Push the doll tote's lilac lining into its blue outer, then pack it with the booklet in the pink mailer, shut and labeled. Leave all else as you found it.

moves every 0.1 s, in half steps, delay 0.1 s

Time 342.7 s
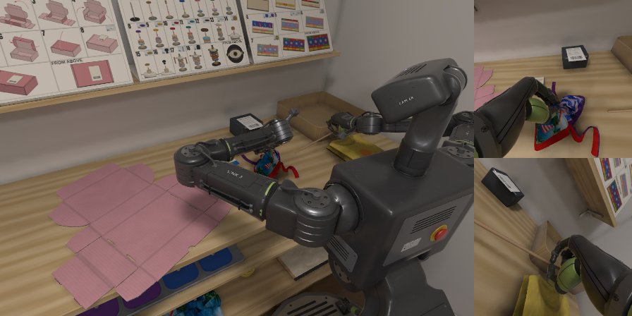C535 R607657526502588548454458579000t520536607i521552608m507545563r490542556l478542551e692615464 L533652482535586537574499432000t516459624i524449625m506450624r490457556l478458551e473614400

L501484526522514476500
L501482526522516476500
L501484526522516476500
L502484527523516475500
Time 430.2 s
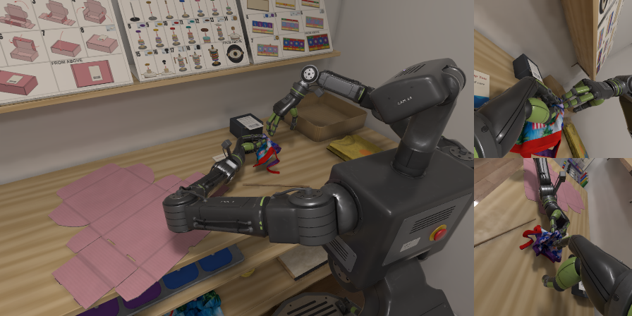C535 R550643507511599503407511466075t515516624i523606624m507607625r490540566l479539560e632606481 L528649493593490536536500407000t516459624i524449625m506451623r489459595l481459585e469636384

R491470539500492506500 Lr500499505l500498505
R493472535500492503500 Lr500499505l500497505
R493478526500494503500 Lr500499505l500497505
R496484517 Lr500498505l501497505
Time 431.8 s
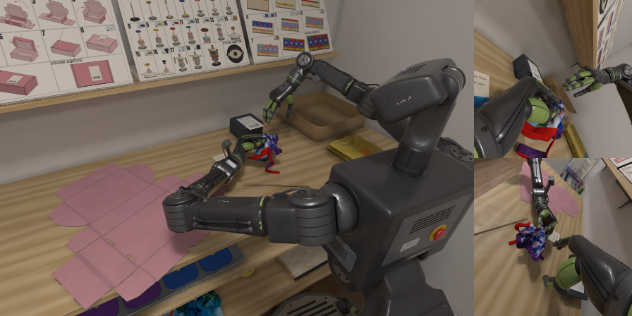C535 R546635517506600503408507461075t515516624i523606624m507607625r490540566l479539560e616601477 L527649493593490536536500407000t516459624i524449625m506451623r488445621l479445607e469636384

Ll500496502
Ll500497501
Lr500502499l500498500
Ll500498500
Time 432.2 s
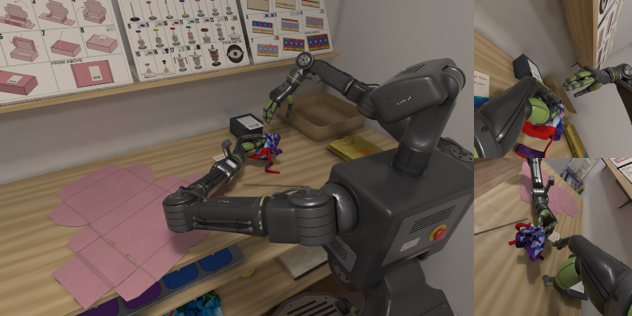C535 R546636517506600503408507461075t515516624i523606624m507607625r490540566l479539560e616601477 L527649493593490536536500407000t516459624i524449625m506451623r487443622l478443609e469636384

R503500497498500504500 L503494497
R503502497496500508500 L503488497502502499500l500498501
R506508498494502515500 L503478495502506499500
R507512496494502524500 L505470493500508497500l500499500
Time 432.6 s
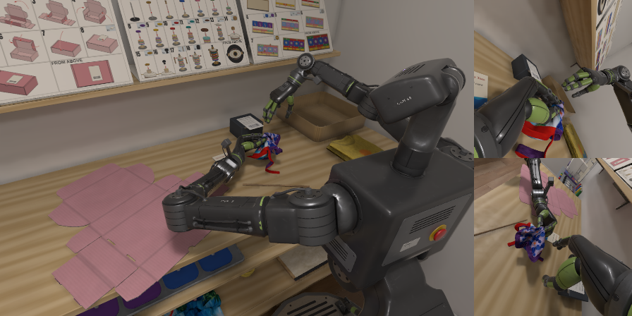C535 R546637517500600500408500461075t515516624i523606624m507607625r490540566l479539560e620604479 L528646492593489534534501406000t516459624i524449625m506451623r487444622l477442609e469634385

R507516496490504529500 L506464492500508497500
R507516496487504532500e553542510 L507462489500510497500l500499500
R506518495487504532500 L504460489500512497500
R506520495489504533500 L505458491502512499500
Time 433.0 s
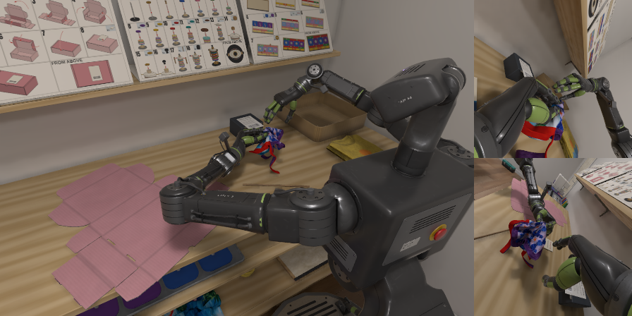C535 R546641516478597493409477465075t515516624i523606624m507607625r490540566l479539560e632613482 L529638490595487527527500404000t516459624i524449625m506451623r487445622l476442609e467627385

R506522495489504533500 L505458491502510499500
R506520498487504532500 L505458491500510497500
R505520496487504532500 L505460491500512497500
R505520496490504532500 L505460491502512499500
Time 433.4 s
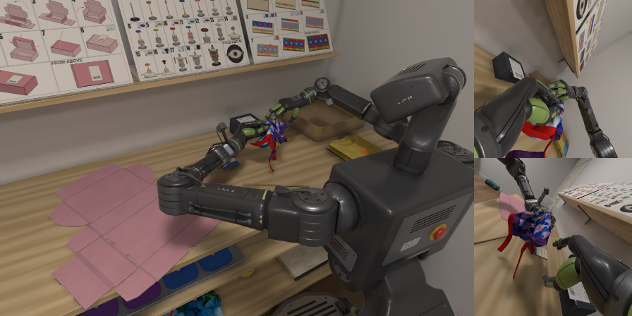C535 R546645515455588485417452471075t515516624i523606624m507607625r490540566l479539560e640626481 L529630488597485519519500402000t516459624i524449625m506451623r487445622l476442609e466620386

R506520495490504532500 L505460491502510499500
R506520495489502530500 L505462491500510497500
R505516496491502523500 L505470493500508497500
R502510499494502515500 L503478495502506499500
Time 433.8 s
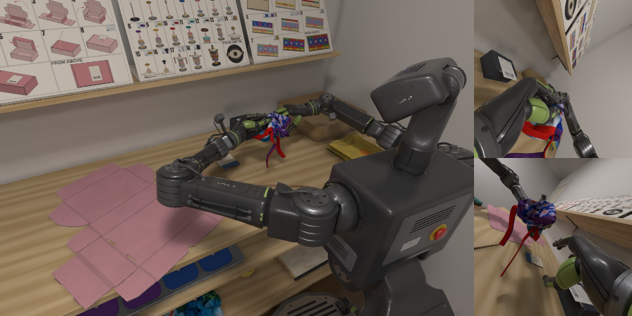C535 R546649514437575480429434477075t515516624i523606624m507607625r490540566l479539560e643638478 L530622486598483512512500401000t516459624i524449625m506451623r487445622l476442609e466615386

R502504499496502508500 L502486496
R500502497498500504500
hold
hold
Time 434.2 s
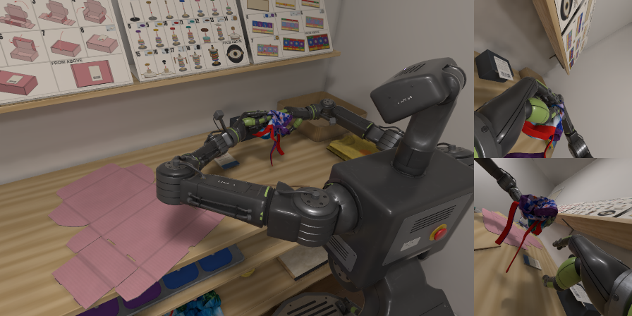C535 R546650514433572480432430478075t515516624i523606624m507607625r490540566l479539560e644640477 L530621486598483511511500401000t516459624i524449625m506451623r487445622l476442609e466614386

hold
hold
hold
hold
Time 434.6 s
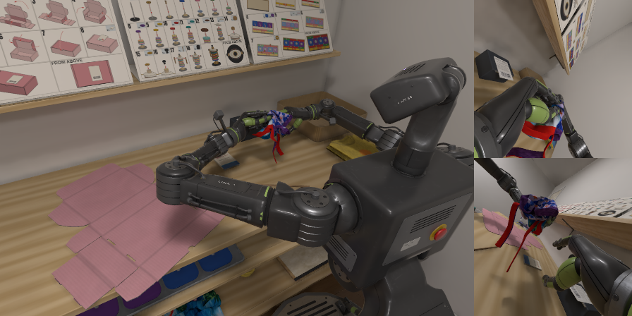C535 R546650514434572480431430478075t515516624i523606624m507607625r490540566l479539560e643640477 L530621486598483511511500401000t516459624i524449625m506451623r487445622l476442609e466614386

hold
hold
hold
hold
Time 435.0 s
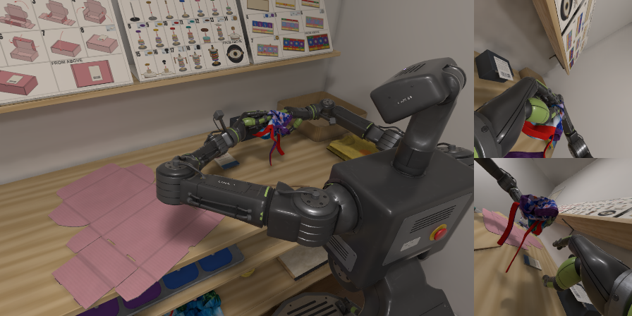C535 R546650514434572480431430478075t515516624i523606624m507607625r490540566l479539560e643640477 L530621486598483511511500401000t516459624i524449625m506451623r487445622l476442609e466614386

hold
hold
hold
hold
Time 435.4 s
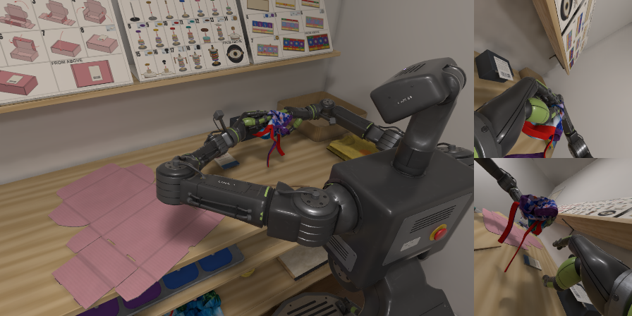C535 R546650514434572480431430478075t515516624i523606624m507607625r490540566l479539560e643640477 L530621486598483511511500401000t516459624i524449625m506451623r487445622l476442609e466614386

hold
hold
hold
hold
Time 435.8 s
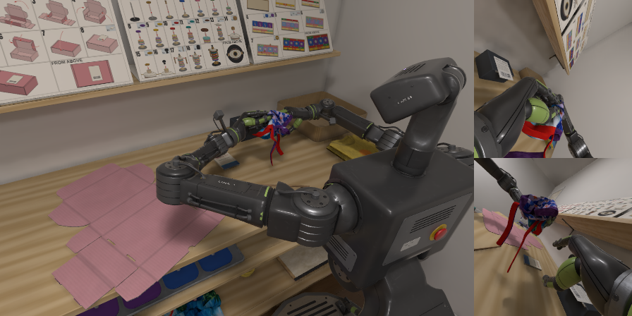C535 R546650514434572480431430478075t515516624i523606624m507607625r490540566l479539560e643640477 L530621486598483511511500401000t516459624i524449625m506451623r487445622l476442609e466614386

hold
hold
hold
hold
hold
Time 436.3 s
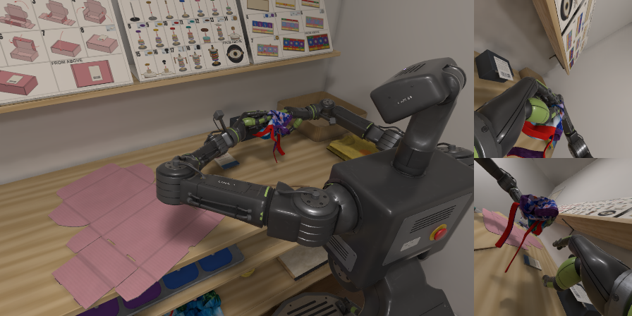C535 R546650514434572480431430478075t515516624i523606624m507607625r490540566l479539560e643640477 L530621486598483511511500401000t516459624i524449625m506451623r487445622l476442609e466614386

hold
R503492497e504490502 L502494499
R503482497e504478502 L502482499e501486502
R502468499e498468501 L502466499e501472502
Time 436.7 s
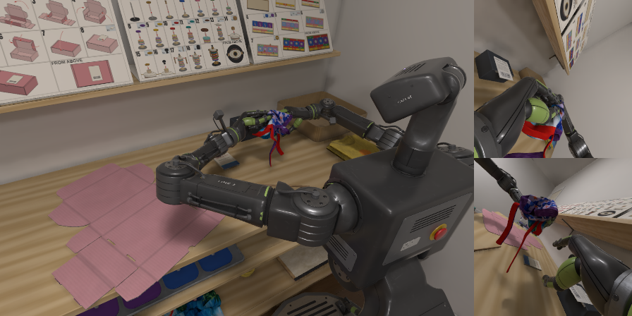C535 R546649514434572480431430479075t515516624i523606624m507607625r490540566l479539560e644638478 L530619486598483511511500401000t516459624i524449625m506451623r487445622l476442609e466613386

R502454499e497462500 L502454499e500462500
R500450497e497460500 L502452499e500458500
R500456497e497460500 L502456499e500460500
R502458499e498460501 L500458497e500460500
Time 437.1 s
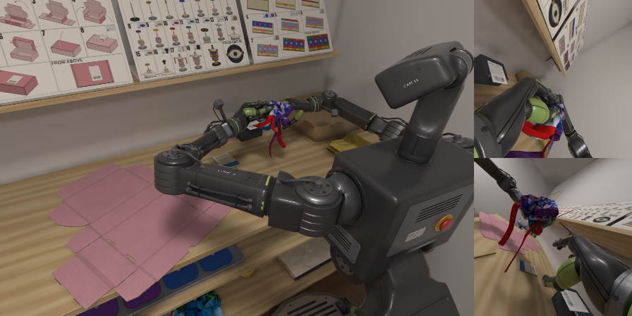C535 R546640514434572480431430478075t515516624i523606624m507607625r490540566l479539560e644631478 L530610486598483511511500401000t516459624i524449625m506451623r487445622l476442609e466606386

R502464499e497466500 L500466497e501466502
R503464497e499466498 L503466497e501468502
R502462496e499462498 L503460497e501464502
R502456499e497458500 L502456499e501458502
